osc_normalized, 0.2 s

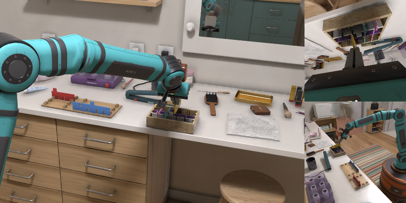R 901 -165 120, 63 17 -76, -26 97 0, 3. Camera -255 -737 690, 79 46 -41, 52 -85 3

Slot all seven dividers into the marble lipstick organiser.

[-0.001, 0.000, -0.022, 0.000, 0.000, 0.000, 1.00]
